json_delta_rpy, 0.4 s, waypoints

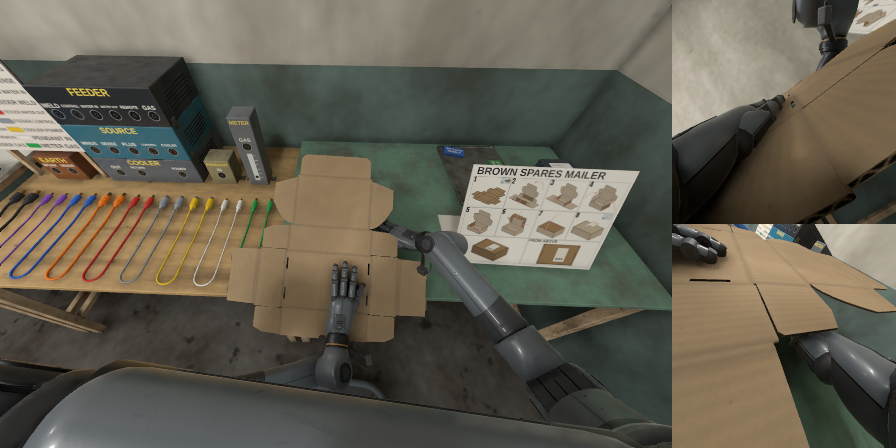R 568 -119 758, 13 18 -98, 59 78 22, 27, tips 59 103 74, 33 140 100, 6 153 101, -22 144 97. L 414 10 735, 84 3 -54, -54 -1 -84, 28, tips 59 -103 74, 33 -143 96, 6 -153 101, -22 -145 97. Base. Camera 122 9 1462, 60 7 -80, 12 -99 0

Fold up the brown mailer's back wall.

{"right": {"position": {"x": 11.8, "y": 34.9, "z": -4.7}, "rotation": {"roll": 2.2, "pitch": -1.8, "yaw": 6.1}, "thumb": {"thumb_x": -0.3, "thumb_y": 0.2, "thumb_z": 0.0}, "index": {"index_x": 0.5, "index_y": 2.5, "index_z": -3.3}, "ring": {"ring_x": -0.2, "ring_y": 0.0, "ring_z": 0.0}}, "left": {"position": {"x": 2.4, "y": 1.9, "z": -3.6}, "rotation": {"roll": 0.4, "pitch": 0.2, "yaw": 0.3}, "thumb": {"thumb_x": 0.6, "thumb_y": 0.4, "thumb_z": 0.1}, "index": {"index_x": 0.0, "index_y": 1.0, "index_z": 0.2}, "middle": {"middle_x": 0.0, "middle_y": 0.9, "middle_z": 1.4}, "ring": {"ring_x": 0.0, "ring_y": 1.0, "ring_z": 0.9}}}
